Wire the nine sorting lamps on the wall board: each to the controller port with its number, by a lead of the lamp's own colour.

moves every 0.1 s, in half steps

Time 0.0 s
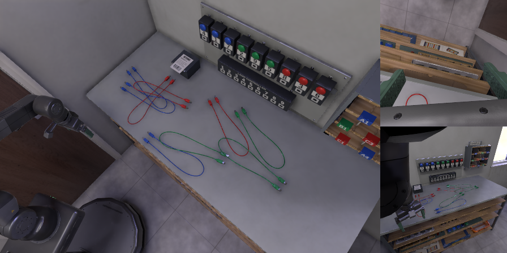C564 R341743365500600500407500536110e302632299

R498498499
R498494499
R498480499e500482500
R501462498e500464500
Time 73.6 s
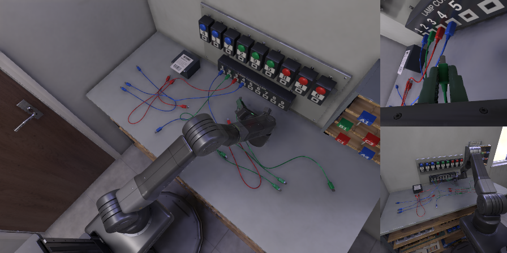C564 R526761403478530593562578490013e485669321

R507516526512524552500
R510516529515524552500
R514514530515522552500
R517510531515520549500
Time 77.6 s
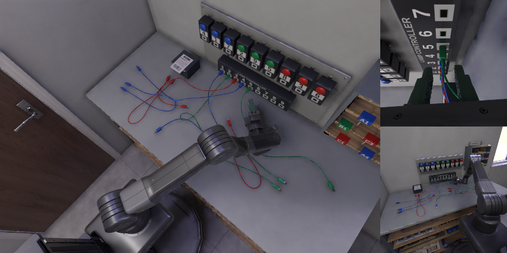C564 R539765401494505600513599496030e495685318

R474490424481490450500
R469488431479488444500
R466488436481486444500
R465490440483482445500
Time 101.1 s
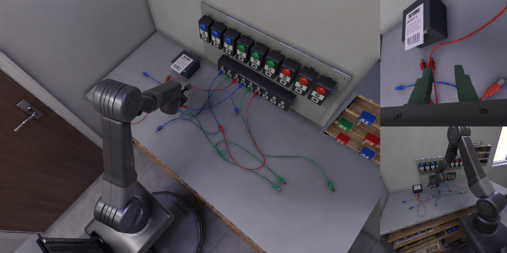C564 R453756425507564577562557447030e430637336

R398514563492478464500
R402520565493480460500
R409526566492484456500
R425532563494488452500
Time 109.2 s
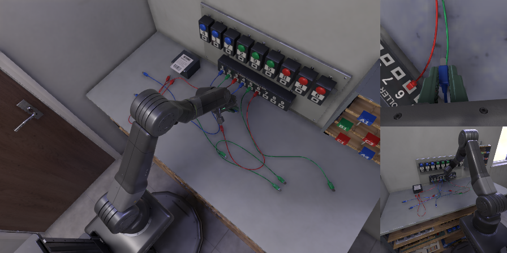C564 R520761391555582515418556493013e455643327

R537502488522458477500
R537506490522458477500
R540510493524458478500
R540514499525458480500
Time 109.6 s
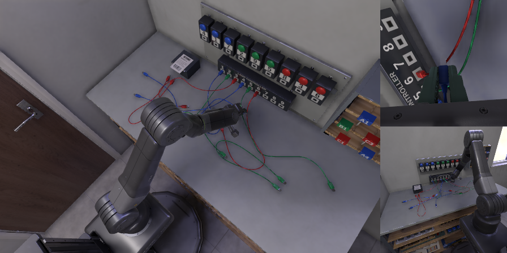C564 R529762388559567545434572479013e463645321

R541512503527458479500
R542512508529458476500
R542508513531458475500
R539506519532456473500
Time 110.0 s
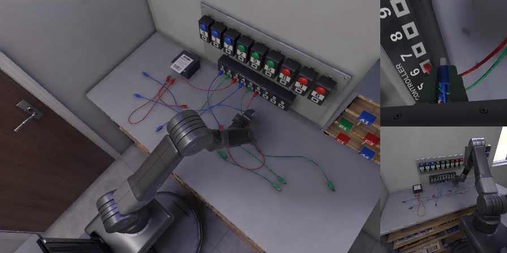C564 R540765390547542578457588478013e479657316

R536504524533456470500
R533500527533458470500
R530496530530462470500
R524494529526466469500
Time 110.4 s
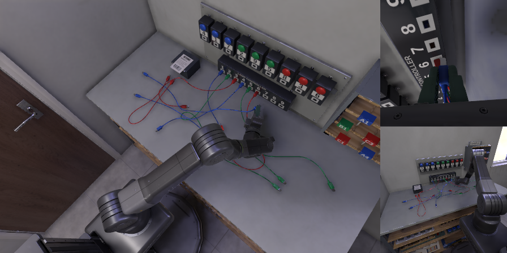C564 R548766396525514596483598490013e492676315

R516494526521472473500
R510494520517478480500
R505494512509488486500
R500496503
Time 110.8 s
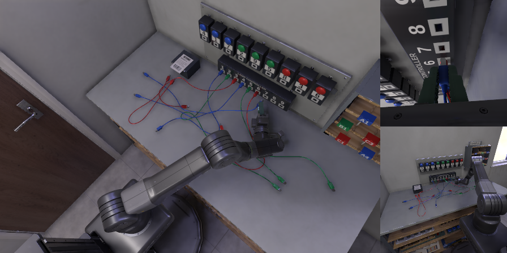C564 R551766401509499600500600501013e497688315

hold
hold
hold
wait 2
R496498501
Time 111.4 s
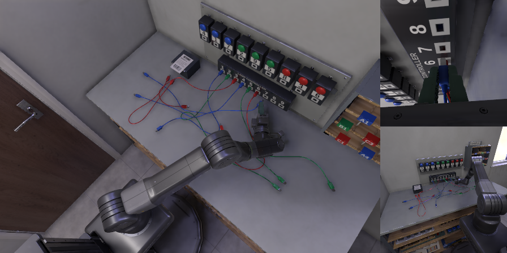C564 R551765400510499600500600501013e497688315

hold
hold
hold
R508498512
R517498522501498501500
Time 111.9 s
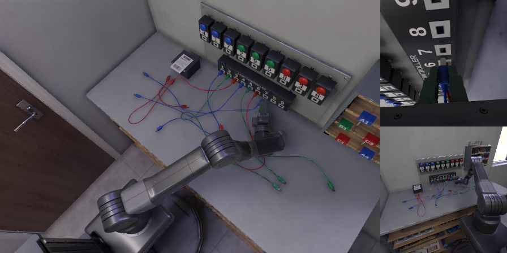C564 R552765402509499600500600501013e497689316

R515498522
R511496515
R509498513
R511498515
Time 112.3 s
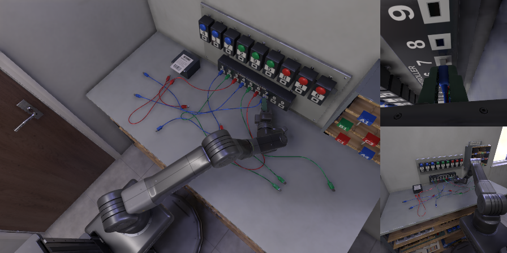C564 R555765406508499600499600501013e498693318

R511498515
R512498516
R512498516
R511498515
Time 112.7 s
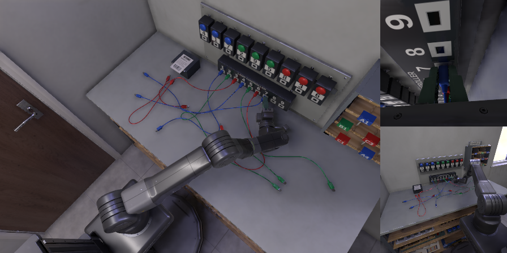C564 R557765407507499600499600501013e498695319

R508498512
hold
R504498507
R501498504
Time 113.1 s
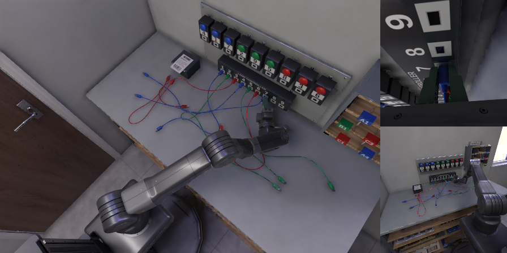C564 R557765407508499600499600501013e498695319

R497498500
R496498498
R494498497
hold
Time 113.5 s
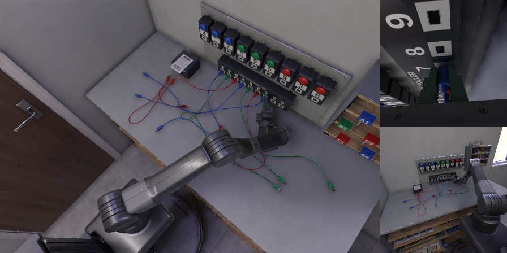C564 R557765407509499600499600501013e498694319

hold
R496498498500500500517
hold
hold
hold
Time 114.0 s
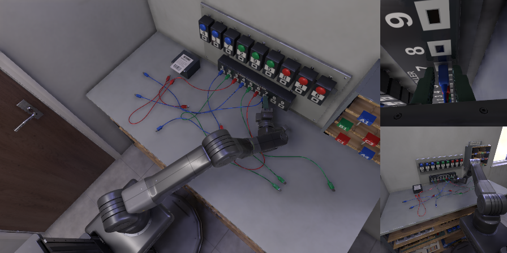C564 R557766407509499600499600501030e498694318

hold
hold
R497498481
R492498450
R488496424496502501500
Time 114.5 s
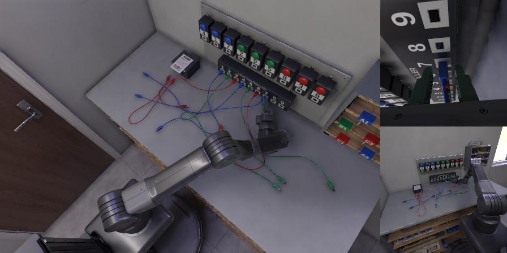C564 R556766402509499600499600501030e498692316

R483496413487508501500
R462492426476512500500
R433484456463514498500
R406478488455510495500
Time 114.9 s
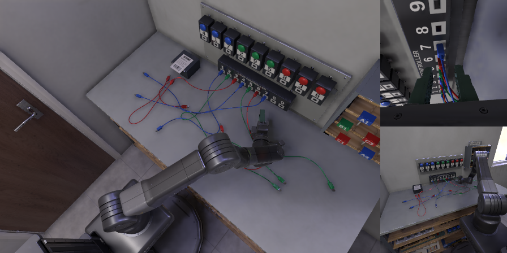C564 R548764387517516597498599484030e493673309

R390476510457504491500
R388478523462496488500
R388482531469492487500
R388482537474488486500
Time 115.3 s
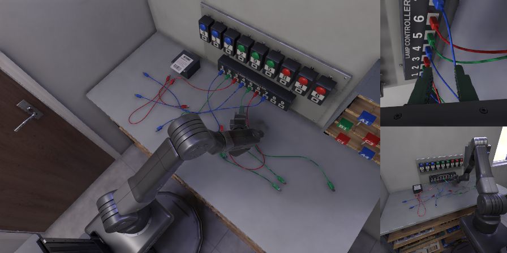C564 R525760391519541589507590457030e475652314

R389484541475486485500
R390486543477484483500
R390488546478482482500
R392490547481482482500
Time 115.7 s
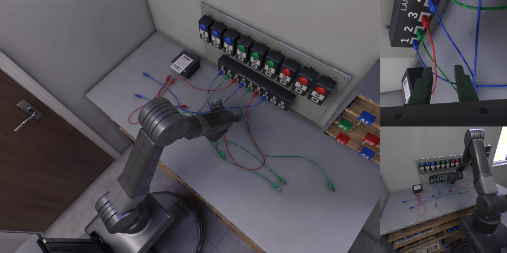C564 R501757400515554583523579444030e458642321

R392492547483482481500
R393494549485480478500
R394496550487478477500
R396498552488478478500
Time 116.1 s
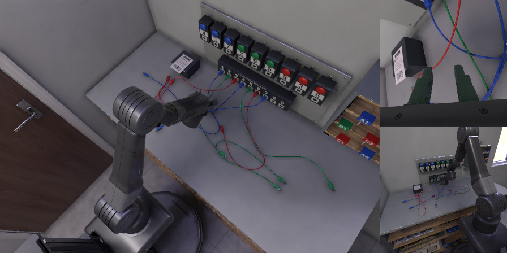C564 R478756411513561578544567440030e443637328

R397500553488478478500
R398504555488478475500
R400506556490478474500
R400510556491480473500
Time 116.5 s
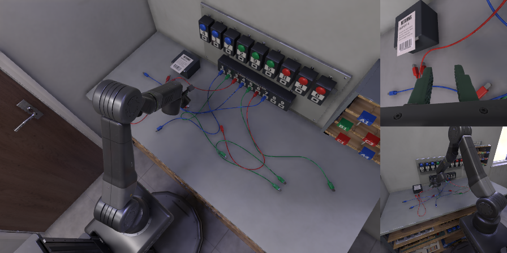C564 R455757424512566575565552444030e429637335

R402512556494480470500
R407516558496480469500
R412518561494482467500
R421524561496486463500
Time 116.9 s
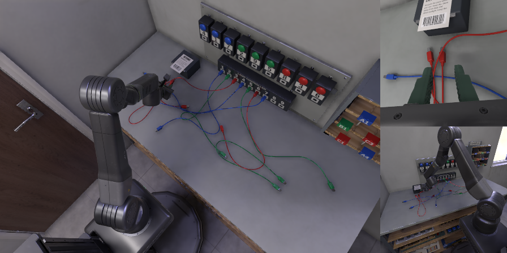C564 R435761437517566574583531453030e416641345

R433528561496490460500
R454530553498492462500
R480526537499498466500
R495516521500500476500
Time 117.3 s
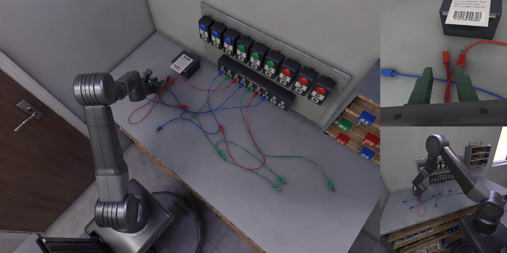C564 R424767449531561573590505457030e404651356

R498506507501500489500
hold
hold
hold
hold
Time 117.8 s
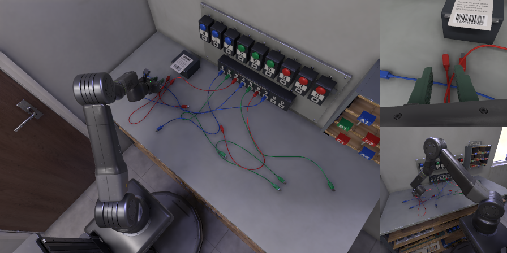C564 R424768450534559573590500457030e402653358

R503498494
hold
R503498497
hold
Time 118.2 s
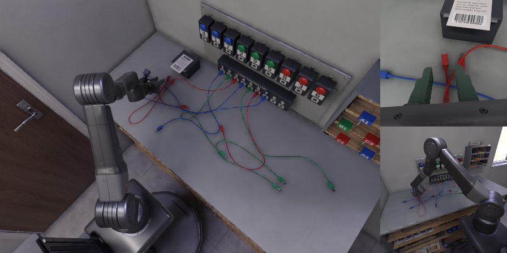C564 R425768450534559573590500457030e403653358

hold
R515524532500500500492
R531548564500498500500
R531558564
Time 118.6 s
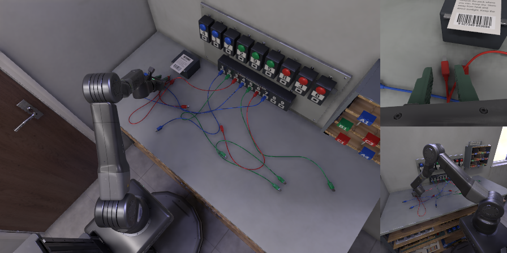C564 R429776459534559573591500458030e406660363

R521548543501496499500
R512536525
R505526512
R503520503
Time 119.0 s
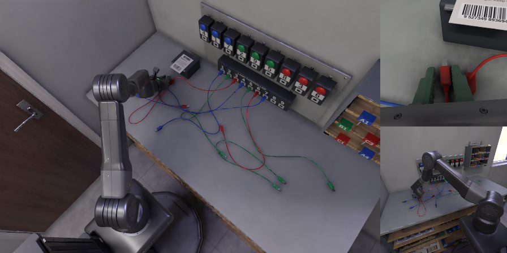C564 R431784464533559574591500459022e408669369

R501512499
R500506497
hold
hold
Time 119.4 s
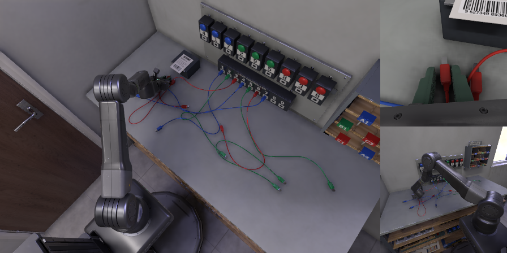C564 R431785464533559574591500459022e407671370

R500498497500500500478
hold
hold
hold
hold
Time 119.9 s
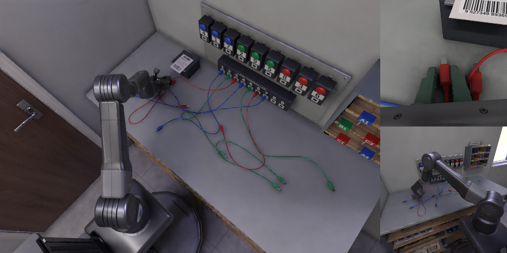C564 R431785464533559574591500459013e407671370

hold
hold
hold
R491476476
R484454453500500503500
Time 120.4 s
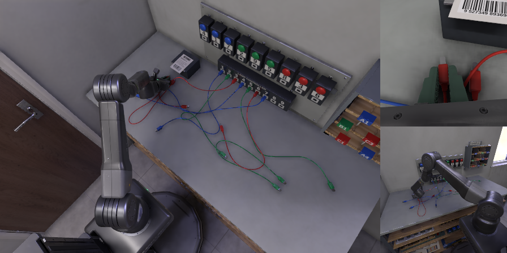C564 R430784463533559574591500459013e407669369

R485438438500500521500
R498436432501502540500
R522434432502504547500
R541436433506508546500
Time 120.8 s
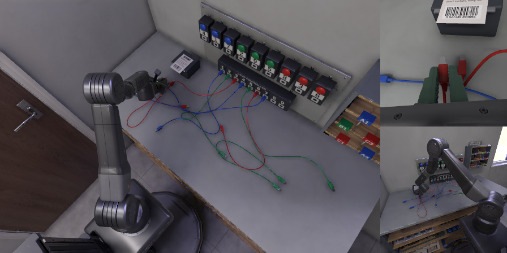C564 R430770449520564574588522458013e412651356

R558440433506512543500
R571444433508514541500
R581448432508516539500
R585454433510516534500
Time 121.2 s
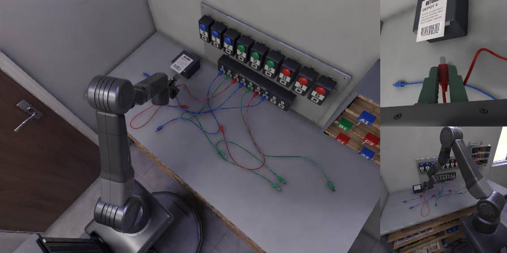C564 R445758435507564577572550451013e424640342

R588462436510518532500
R594468439511520530500
R596474440511520530500
R599480440514520530500
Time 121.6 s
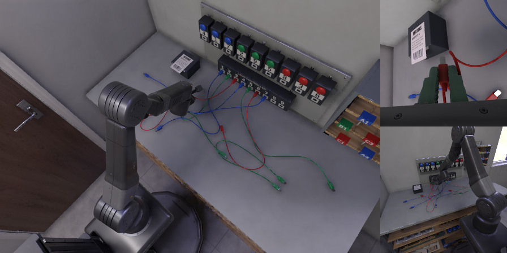C564 R465751422504559581550569448013e437636330

R601486441514520528500
R602490445516520526500
R602496448517518525500
R603502447517518525500
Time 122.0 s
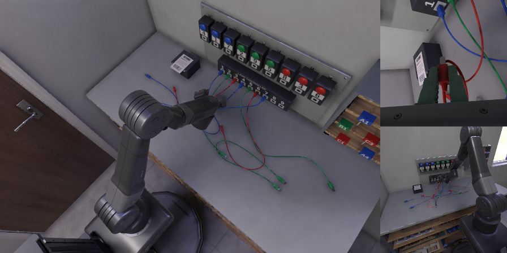C564 R488749410505550587527583451013e451638323

R604506448519518524500
R604510451522516524500
R604516454523514522500
R604520457523512520500
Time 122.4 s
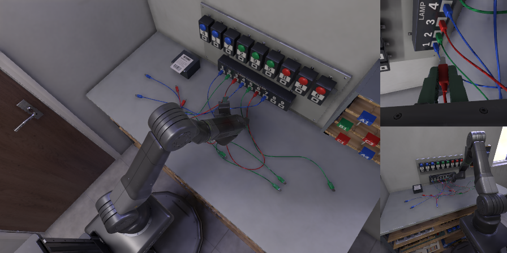C564 R511751399508537593505593463013e468647317

R604524463527510518500
R604526465529508517500
R602530470532504514500
R600532476533500510500
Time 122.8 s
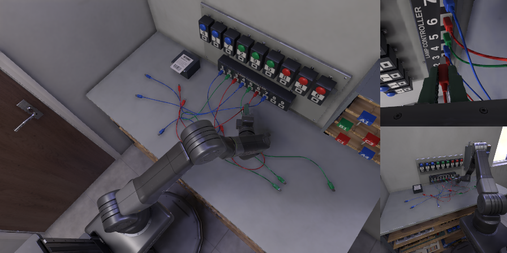C564 R534757391509517598491598483013e487665311

R598534486527500500500
R592534497516502491500
R573524512509502486500
R554514524506502486500
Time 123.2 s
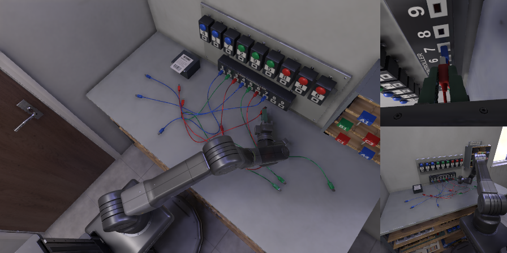C564 R555765391509502600495600498013e499686309

R530504521503502489500
R508500509
hold
hold
